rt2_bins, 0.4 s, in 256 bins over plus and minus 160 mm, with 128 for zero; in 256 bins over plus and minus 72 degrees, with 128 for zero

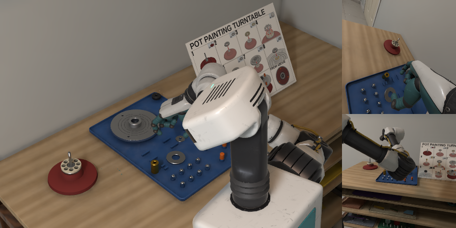R 491 -360 877, 0 0 -100, 86 51 0, 40, tips 16 10 115, 15 85 117, 6 44 74, -10 40 66, -21 39 59. Base. Camera -288 613 1930, 49 -61 -62, -78 -63 0

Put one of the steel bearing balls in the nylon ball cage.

0 128 128 128 128 128 128 150 128 128 128 128 128 128 128 128 128 128 128 128 128 128 128 118 106 125
